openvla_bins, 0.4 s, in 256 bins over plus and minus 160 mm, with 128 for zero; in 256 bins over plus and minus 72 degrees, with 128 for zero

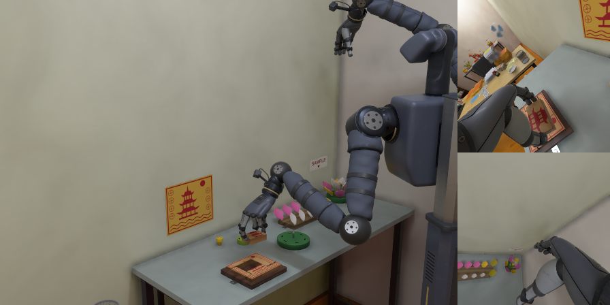R 439 -380 1899, 2 97 26, -20 -25 95, 96, tips 15 -12 123, 21 106 124, 4 106 125, -13 107 122, -28 104 102. L 83 268 1662, 1 97 26, 80 -16 58, 65, tips 14 -4 125, 23 -84 126, 6 -85 125, -10 -42 56, -22 -42 51. Base. Camera 1509, -2 -97 -26

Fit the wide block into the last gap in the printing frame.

128 128 128 128 128 128 255 128 128 128 128 128 128 128 128 128 128 128 128 128 128 128 114 172 103 128 121 126 134 128 128 128 128 128 128 128 128 128 128 128 128 128 128 128 128 128 128
